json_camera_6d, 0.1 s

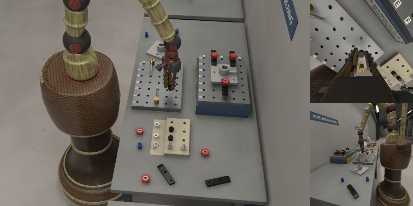R 80 -92 1864, 0 68 74, 66 55 -51, 22. Base. Camera 1427, 0 -67 -74
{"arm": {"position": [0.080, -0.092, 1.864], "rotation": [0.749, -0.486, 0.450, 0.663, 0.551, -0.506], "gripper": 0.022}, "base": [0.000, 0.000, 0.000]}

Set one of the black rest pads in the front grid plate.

{"arm": {"position": [0.078, -0.140, 1.909], "rotation": [0.713, -0.522, 0.468, 0.701, 0.533, -0.473], "gripper": 0.013}, "base": [0.000, 0.000, 0.000]}
